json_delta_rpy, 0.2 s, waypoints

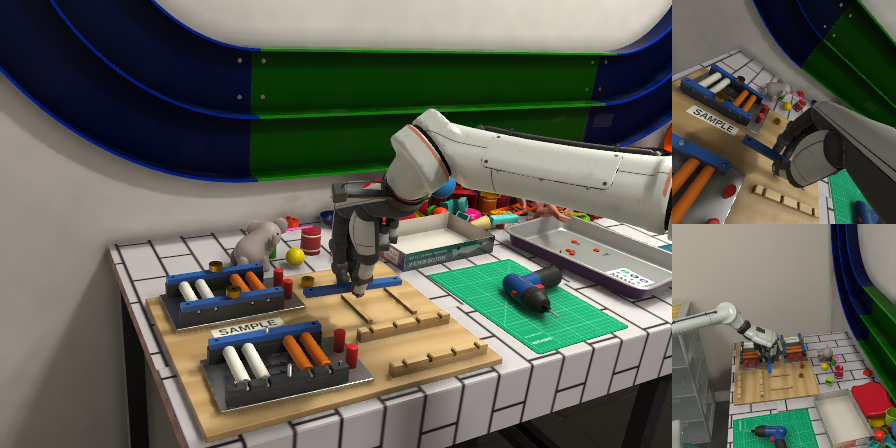R 651 105 95, 5 -2 -100, 96 -27 6, 11, tips 21 50 177, 34 81 178, 9 83 178, -14 58 81, -31 59 74. Camera -23 685 539, 73 -58 -37, -60 -80 7

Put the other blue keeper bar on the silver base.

{"arm": {"position": {"x": -25.5, "y": 46.1, "z": 0.2}, "rotation": {"roll": 0.4, "pitch": 0.4, "yaw": 0.5}, "grip": 0.00, "thumb": {"thumb_x": 1.1, "thumb_y": 12.7, "thumb_z": -3.3}, "index": {"index_x": -1.4, "index_y": -6.7, "index_z": -2.1}, "middle": {"middle_x": -0.4, "middle_y": -6.1, "middle_z": -2.4}, "ring": {"ring_x": 0.1, "ring_y": 2.0, "ring_z": -1.6}, "little": {"little_x": 0.1, "little_y": 0.9, "little_z": -1.7}}}
